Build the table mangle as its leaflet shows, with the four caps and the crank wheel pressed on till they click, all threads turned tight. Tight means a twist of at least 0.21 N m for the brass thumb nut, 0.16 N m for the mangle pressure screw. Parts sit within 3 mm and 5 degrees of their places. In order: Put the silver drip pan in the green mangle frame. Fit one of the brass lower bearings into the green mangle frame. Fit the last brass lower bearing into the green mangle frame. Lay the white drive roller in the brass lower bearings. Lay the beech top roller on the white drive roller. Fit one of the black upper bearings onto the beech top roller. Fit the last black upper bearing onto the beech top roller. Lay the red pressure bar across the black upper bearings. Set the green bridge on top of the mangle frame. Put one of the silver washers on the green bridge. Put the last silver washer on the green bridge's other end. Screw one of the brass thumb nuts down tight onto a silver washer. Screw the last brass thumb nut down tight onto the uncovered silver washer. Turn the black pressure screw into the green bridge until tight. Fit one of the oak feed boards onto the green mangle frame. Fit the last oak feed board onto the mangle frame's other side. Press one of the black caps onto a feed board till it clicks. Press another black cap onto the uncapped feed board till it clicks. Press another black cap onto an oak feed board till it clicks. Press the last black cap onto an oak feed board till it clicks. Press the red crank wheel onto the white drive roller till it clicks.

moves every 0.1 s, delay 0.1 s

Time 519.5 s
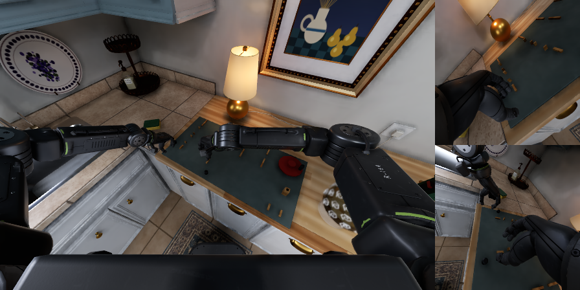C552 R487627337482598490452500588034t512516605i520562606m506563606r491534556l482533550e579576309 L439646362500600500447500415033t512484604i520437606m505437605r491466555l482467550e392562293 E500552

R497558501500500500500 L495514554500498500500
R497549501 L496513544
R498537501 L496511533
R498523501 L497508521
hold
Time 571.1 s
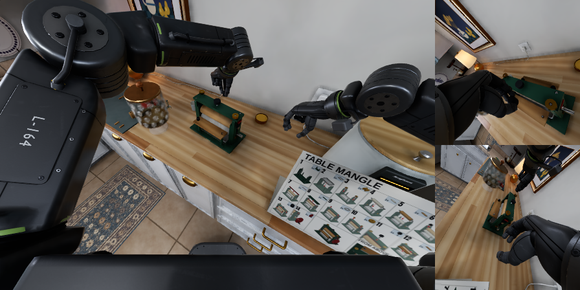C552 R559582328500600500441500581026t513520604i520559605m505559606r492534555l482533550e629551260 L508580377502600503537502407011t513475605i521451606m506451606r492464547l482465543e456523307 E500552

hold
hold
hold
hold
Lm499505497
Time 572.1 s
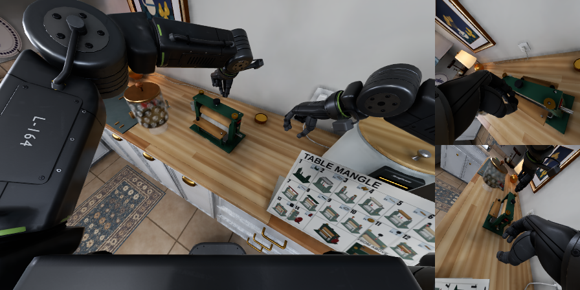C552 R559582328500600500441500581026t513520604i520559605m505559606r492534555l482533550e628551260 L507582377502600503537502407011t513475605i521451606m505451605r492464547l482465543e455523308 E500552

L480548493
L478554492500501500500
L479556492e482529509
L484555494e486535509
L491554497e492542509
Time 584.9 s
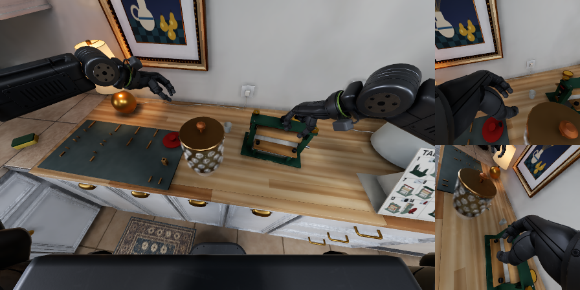C552 R560582328500600500441500581026t513520604i520559605m505559606r492534555l482533550e632551261 L460575363558582499498501400027t512481605i520441606m505441606r492466555l482467550e390541278 E500552

B518552479
B516548481
L503499498500500500500 B515545484
L495503503 B513541485
B512536484
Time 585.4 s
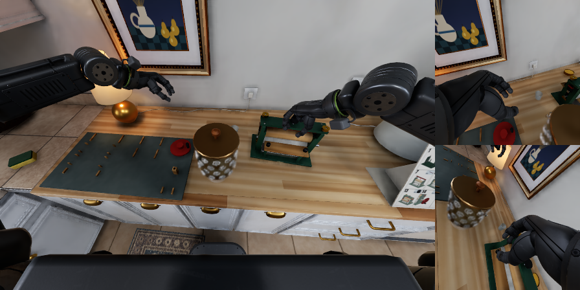C552 R556582330499600501442499581026t513520604i520559605m505559606r492534555l482533550e622552265 L456573364556583500498501400027t512481605i520441606m505441606r492466555l482467550e381542282 E500552

B511530488
B509524491
B506518492
B504512494
B502506496
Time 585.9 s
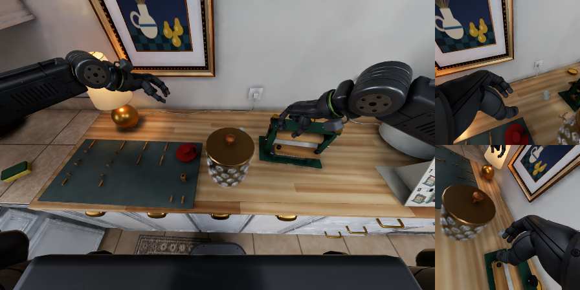C552 R554581328500600501441500581026t513520604i520559605m505559606r492534555l482533550e623552264 L454575362558581500499501400027t512481605i520441606m505441606r492466555l482467550e381543276 E500552

hold
hold
hold
hold
hold
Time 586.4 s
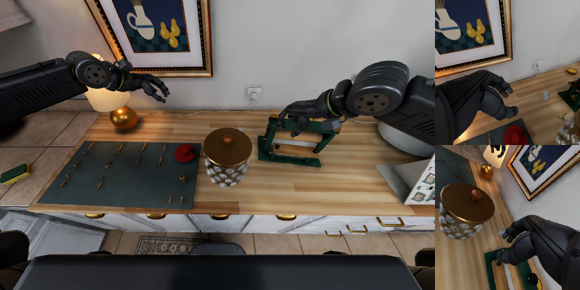C552 R553582328500600500441500581026t513520604i520559605m505559606r492534555l482533550e619552265 L453575363558582500499500400027t512481605i520441606m505441606r492466555l482467550e377543277 E500552

hold
hold
hold
hold
hold
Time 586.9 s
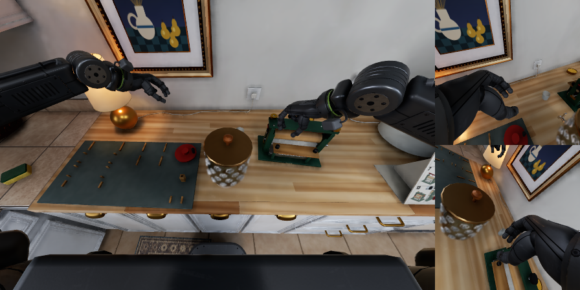C552 R553582328500600500441500581026t513520604i520559605m505559606r492534555l482533550e619552265 L453575363557582500499500400027t512481605i520441606m505441606r492466555l482467550e377543277 E500552

hold
hold
R497501499
R498500499500500500500 L498505499t500503500i500497500m500496500
L498517500t500508500i500491500m500491500
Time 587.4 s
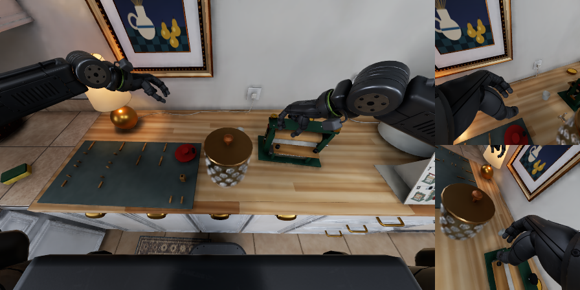C552 R553582328500600500441499581026t513520604i520559605m505559606r492534555l482533550e620552265 L453575363558582500499501400027t512481605i520441606m505441606r492466555l482467550e378543277 E500552

L498533500t500512500i500488500m500488500
L498550500
L499561501500500500500
L499567501e513514520
L499569501
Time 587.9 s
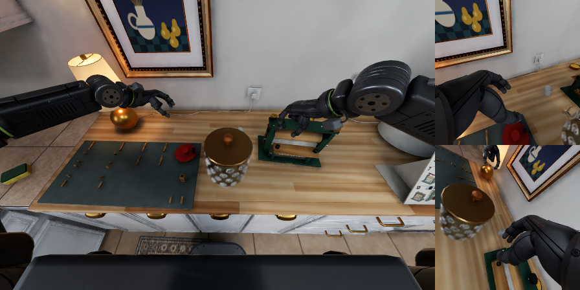C552 R553582328500600501442499581026t513520604i520559605m505559606r492534555l482533550e620552265 L453592363557582500499501400051t512493605i520429606m505429606r492466555l482467550e378548278 E500552

L499569501
L498569501500499500500
L498569501
L498569502e522530523
L499567502e523532521
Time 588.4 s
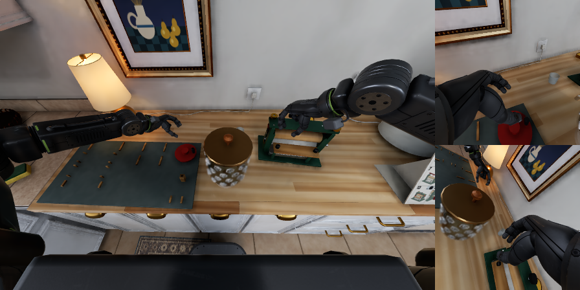C552 R553581328500600501442499581026t513520604i520559605m505559606r492534555l482533550e620551265 L454621364557582500500501400051t512493605i520428606m505429606r492466555l482467550e381557283 E500552

L499562502
L499551501
L498538501
L497523502
hold
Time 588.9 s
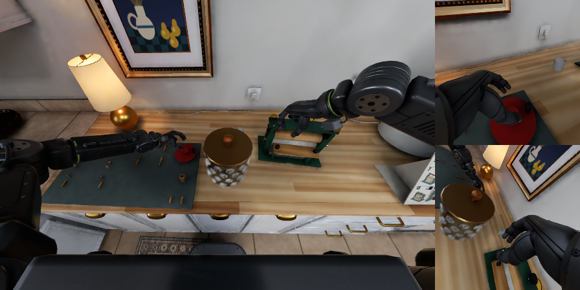C552 R553582328500600501442499581026t513520604i520559605m505559606r492534555l482533550e620552265 L455643364557582500500501400051t512493605i520428606m505429606r492466555l482467550e387569288 E500552

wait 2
L497501501
hold
L497505501
L497512501499501500500
L497517501499502501500
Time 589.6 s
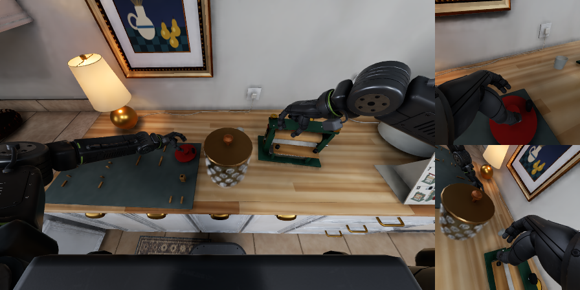C552 R553582328500600501442499581026t513520604i520559605m505559606r492534555l482533550e620552265 L455645364557582501500501400051t512493605i520428606m505429606r492466555l482467550e388571288 E500552

R497501499 L497520502500503501500
L497521502
L496521502500502500500
L496521501499502500500
L496519502499502500500
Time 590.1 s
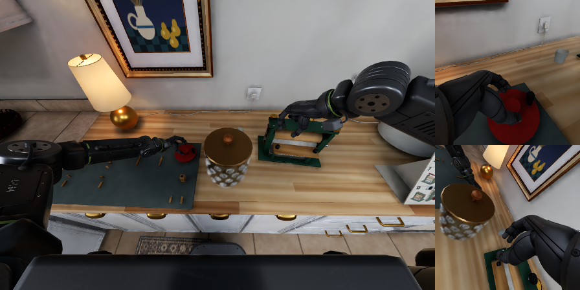C552 R553582328500600501442499581026t513520604i520559605m505559606r492534555l482533550e620552265 L455652363557582499498500400051t512493605i520428606m505429606r492466555l482467550e392573291 E500552

L497515502500502500500
hold
hold
hold
Lm499499500
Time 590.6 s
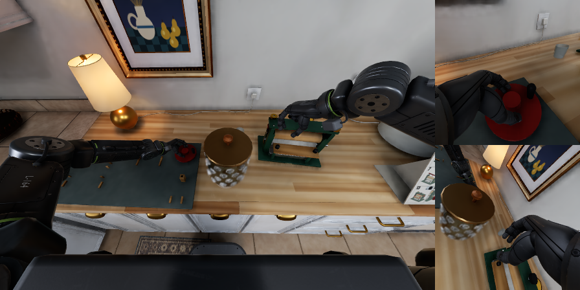C552 R553582328500600501442499581026t513520604i520559605m505559606r492534555l482533550e620552265 L454657363557582498495500400051t512493605i520428606m506429605r492466555l482467550e395573294 E500552

hold
Lt500496500i500503500m499504500
Li500504500m499505500
Lt500496500i500505500
Lt500496500i500505500m500505500
Lt500496500i500505500m500505500
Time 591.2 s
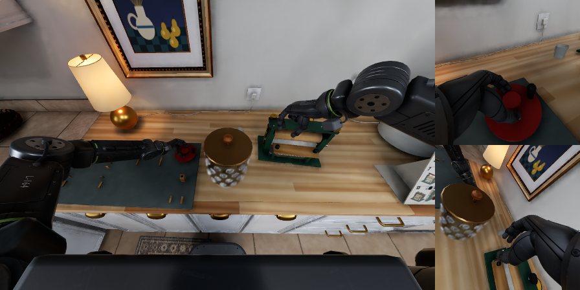C552 R553582328500600501442499581026t513520604i520559605m505559606r492534555l482533550e619552265 L454657363557582498495501400046t513490605i520432606m506430605r492466555l482467550e395573294 E500552

Lt500496500i500505500m500505500
Lt500496500i500506500m499505500
Lt500496500i500506500m499505500
Lt500496500i500506500m499506500
L497503502t500501500i500501500
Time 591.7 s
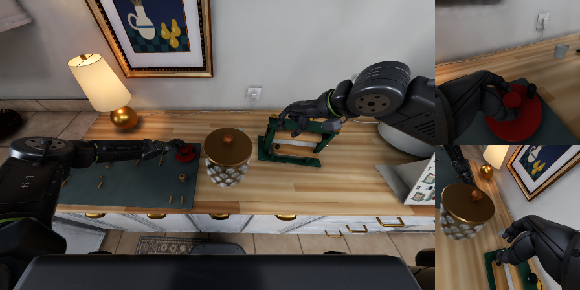C552 R553582328500600501442499581026t513520604i520559605m505559606r492534555l482533550e620552265 L454657363557582498495501400035t512485605i520440606m506434606r492466555l482467550e395573294 E500552

Lm499506500
Li499500499m499506499
hold
Lm500506500
Lm500505500
Lm500505500
Lm499506499
Lm499506499
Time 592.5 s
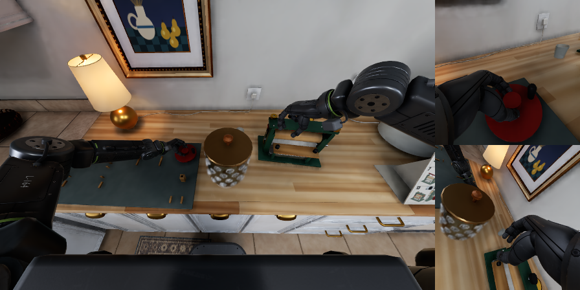C552 R553582328500600501442499581026t513520604i520559605m505559606r492534555l482533550e620552265 L454657364557582498496501400034t512486605i520439605m506440606r492466555l482467550e395573294 E500552

Lm499506500
Lt500495499m500502499
Lt501483497i499506499m499506498r500500498l500499499
Lt502473493i499512497m499512495l500500498
L497501502t503470490i499515496m499515494r500500497
L497497502m499515494l501500498
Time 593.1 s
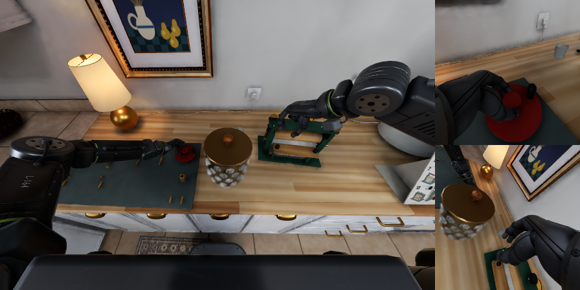C552 R553582328500600501442499581026t513520604i520559605m505559606r492534555l482533550e620552265 L454657363557582498495501400029t512483604i520440605m505442605r492466554l482467549e395573294 E500552

L496489502t504471490i498515496m499517493r500500498l501499498
L495477502500500502500t504477493i498513496m499515494r500500498
L491467502500500505500t503480495i498511497m500513495r500500498l500500498
L482459502501500511500t504478494i498512497m500514495r500500498l500500498
L475455501502499516500t503474492i498513497m499515495r500500498
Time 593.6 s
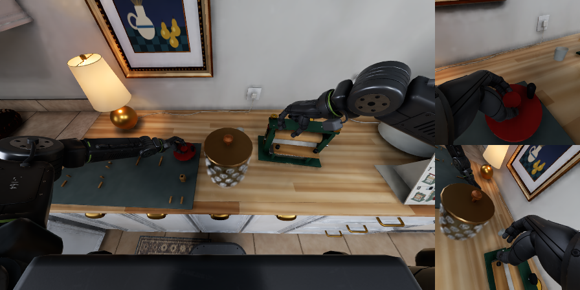C552 R553582328500600501442499581026t513520604i520559605m505559606r492534555l482533550e620552264 L453651363554584498496500400028t512483604i520441605m505443605r492466551l483466546e391570291 E500552

L469454501503499520500t503471490i499515496m499516493r500500498l500500498
L467453502504499522500t503470490l500499498
L467454502504499523500r499499498e494472498
L468455502504499523500e496470499
L467455502504498523500e499472502
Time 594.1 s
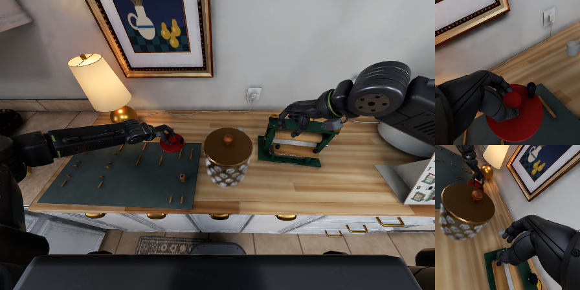C552 R553582328500600501442499581026t513520604i520559605m505559606r492534555l482533550e620552265 L442632364529596502497503400027t513483604i521441605m505443606r492466548l482466543e382561284 E500552

L467455502504498523500e501473502
L467455501504498523500e502473502
L467456501504498524500r500499499l500499500
L467457501504498524500
L467456502504498524500
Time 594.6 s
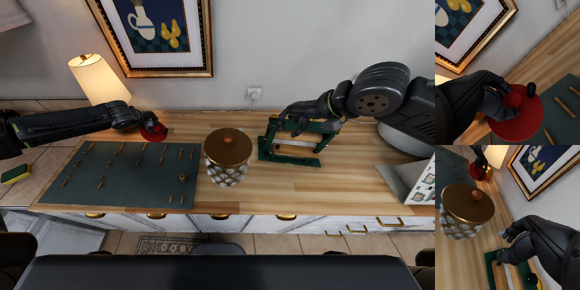C552 R553582328500600501442499581026t513520604i520559605m505559606r492534555l482533550e620552265 L428614364496600509498509400027t513483604i521441605m505443606r491465547l482465543e379550280 E500552

L467457502504498523500
L467457502504498523500
L467457501504498523500
L468457501504498523500e509478508
L468459501504498523500e510478509
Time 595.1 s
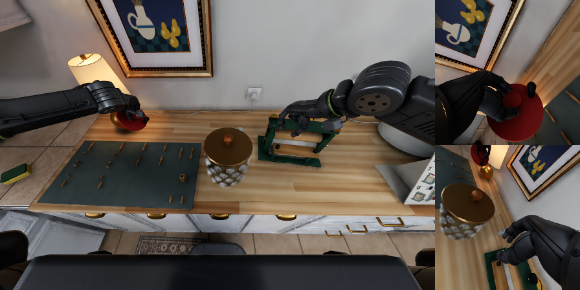C552 R553582328500600501442499581026t513520604i520559605m505559606r492534555l482533550e620552265 L413595365463592514497513401027t513483604i521441605m505444605r491465547l482465543e377544276 E500552

L470462502503498522500e511479510
L475469501503498518500e511483511
L482477501502499513500
L489487500
hold
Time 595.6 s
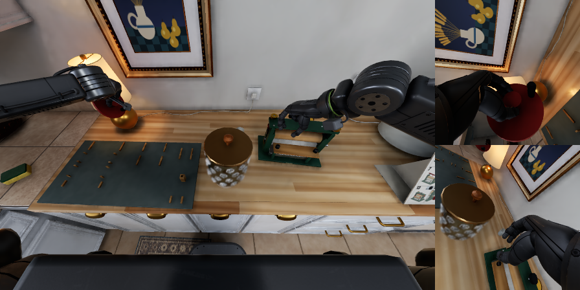C552 R553582328500600501442499581026t513520604i520559605m505559606r492534555l482533550e620552265 L402579366439578516495517402027t513483604i521441605m505444605r491465547l482465543e377539274 E500552

hold
L498500500
hold
hold
B500499500
B500495499
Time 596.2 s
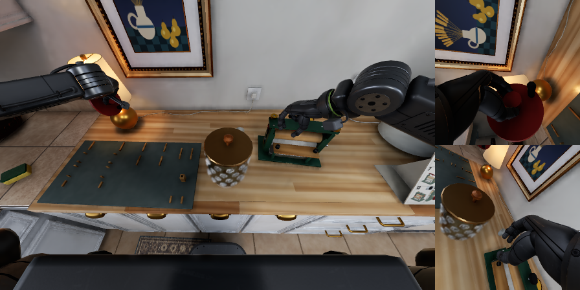C552 R553582328500600501442499581026t513520604i520559605m505559606r492534555l482533550e620552265 L401578366437576516494517402027t513483604i521441605m505444605r491465547l482465543e377539274 E500552

B499491498
B499487498
B499482497
Li497515495r500499500 B498478496
B498474496
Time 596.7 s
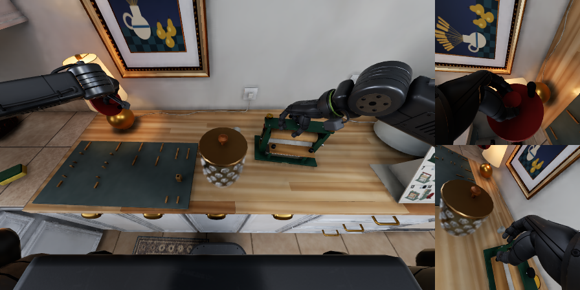C552 R554582328500600501442499581026t513520604i520559605m505559606r492534555l482533550e621552264 L401578366437576517494517402027t513483604i521441605m505444605r491465547l482465543e378539274 E500552

B498470495
B497467494
B497463494
B497460494
B497458493
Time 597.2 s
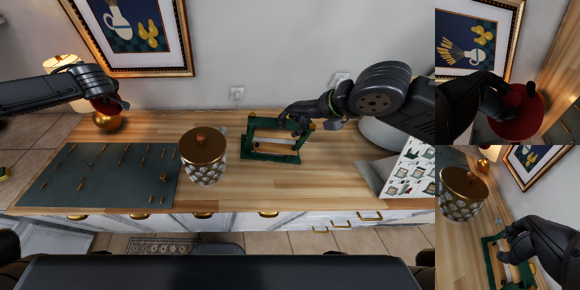C552 R554582328500600501441499581026t513520604i520559605m505559606r492534555l482533550e621551265 L401578366437576517494517402027t513483605i520441605m505444605r491464547l482465543e379538275 E500552

L509497501500500501500 B496454492
B496450491
B496446491
B496443491
B495442490
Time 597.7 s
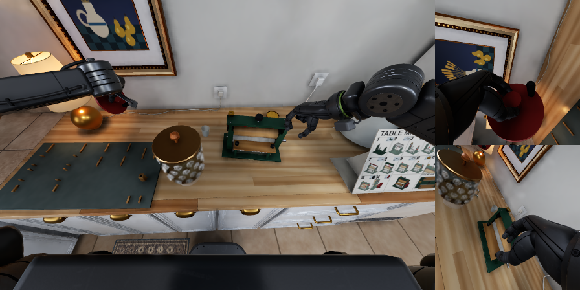C552 R560582328500600500442500581026t513520604i520559605m505559606r492534555l482533550e629551259 L408578366437576516494517402027t513483605i520441605m505444605r491464547l482465543e387536277 E500552

L494500498t501470490 B495441490
B495440490
B495438489
B495436489
R504500498 B495435489
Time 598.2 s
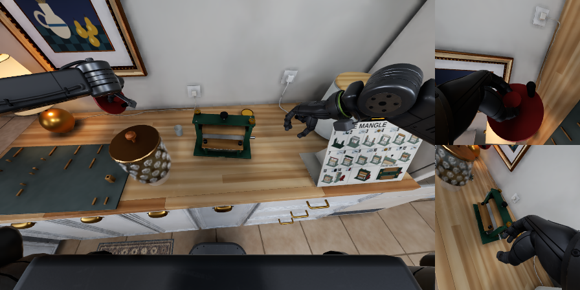C552 R560581328500600500441500581026t513520604i520559605m505559606r492534555l482533550e630551260 L408578366437576516495517402027t512483604i520442605m505444605r491464547l482465543e388536277 E500552

B494434489
B494434489
B495434489
B495435489
B495435489
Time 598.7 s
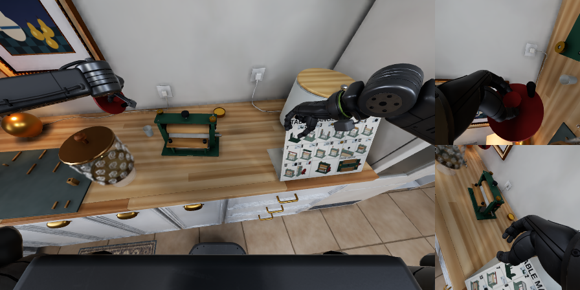C552 R560581328500600500441499581026t513520604i520559605m505559606r492534555l482533550e628551260 L407577366437576516495517402027t512483604i520442605m505444605r491464547l482465543e386536277 E500552

B495435489
B495436489
B495438489
B495439490
B495441490
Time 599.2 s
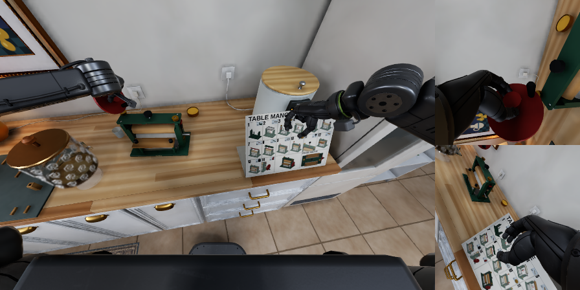C552 R560582328500600500441500581026t513520604i520559605m505559606r492534555l482533550e628551260 L407578366437576516495517402027t512483604i520442605m505444605r491464547l482465543e386536277 E500552

B495443490
B495446491
B496448492
B496451492
B496454492
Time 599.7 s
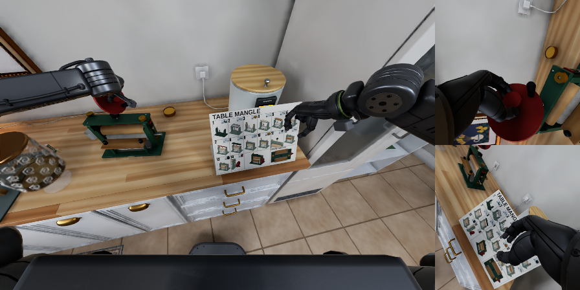C552 R560582328500600500441500581026t513520604i520559605m505559606r492534555l482533550e628551260 L407577366437576516495517402027t512483604i520442605m505444605r491464547l482465543e386536277 E500552

B497457492
B497460493
B497464494
B497467495
B498471495
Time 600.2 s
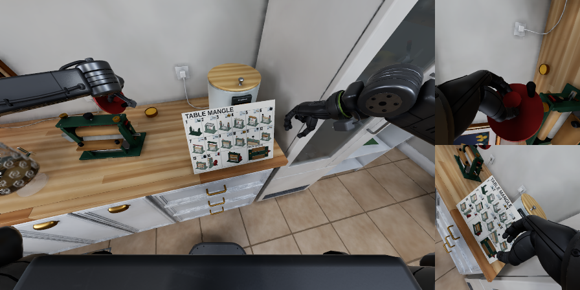C552 R560582328500600500441500581026t513520604i520559605m505559606r492534555l482533550e628551260 L407577366437576516495517402027t512483604i520442605m505444605r491464547l482465543e386536277 E500552

B498475496
B499480497
B499484497
B499487498
B499491499
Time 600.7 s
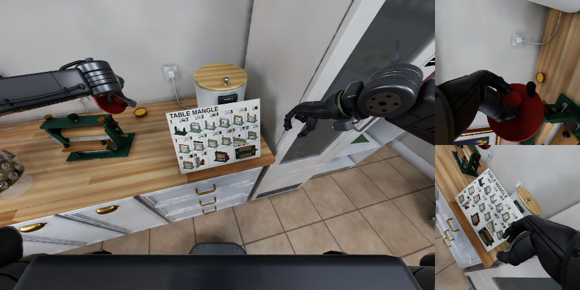C552 R559582328500600500441499581026t513520604i520559605m505559606r492534555l482533550e628551260 L407577366437576516495517402027t512483604i520442605m505444605r491464547l482465543e386536277 E500552

hold
hold
hold
hold
hold
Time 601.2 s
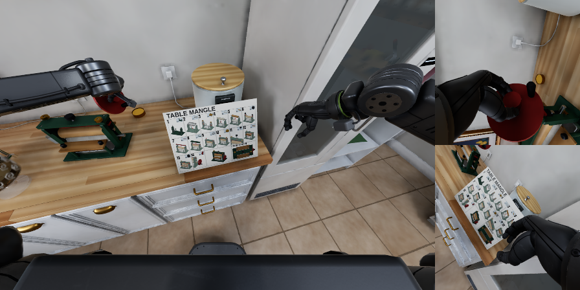C552 R560581328500600500441500581026t513520604i520559605m505559606r492534555l482533550e629551260 L407578366437576516495517402027t512483604i520442605m505444605r491464547l482465543e386536277 E500552

hold
L498512501501499502500
L494528505502497505500
L489547509504495507500
L486558512505494509500e513521523
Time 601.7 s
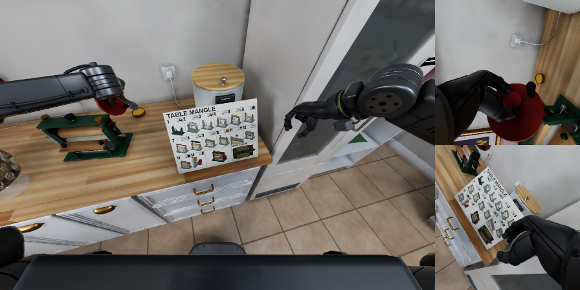C552 R560581328500600500441500581026t513520604i520559605m505559606r492534555l482533550e628551260 L406581367435574516495517402027t512483604i520442605m505444605r491464547l482465543e387538279 E500552

L485564513505494510500e517525527
L485566513505494510500e519529527
L486567512505494510500e523535529
L486568512506494510500e528539529
L485567512506494511500e531543527
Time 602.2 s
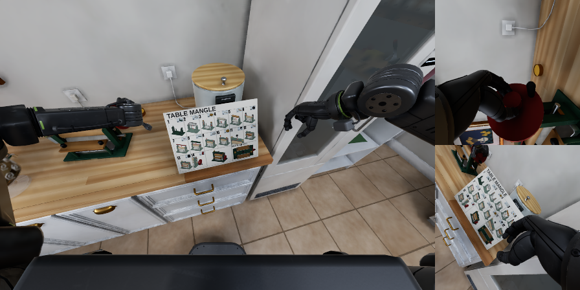C552 R560582328500600500441500581026t513520604i520559605m505559606r492534555l482533550e629551260 L400607373424564514502523403027t512483604i520442605m505444605r491464547l482465543e394549289 E500552

L485567513506495511500e537548527
L486565513506495510500
L487562512505495509500e541560515
L489551509504496508500
L491539505503497506500
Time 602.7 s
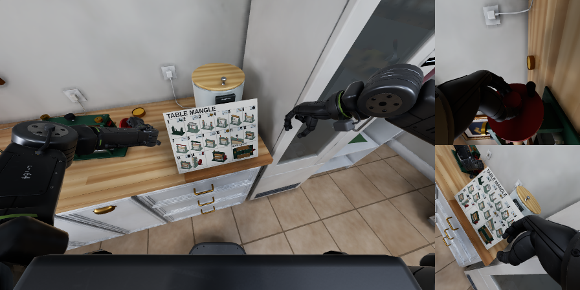C552 R560582328500600500441500581026t513520604i520559605m505559606r492534555l482533550e629551260 L393635379415551511506531405027t512483604i519442605m505444605r491464547l482465543e408569299 E500552

L495523502502498504500
hold
hold
L499500498
hold
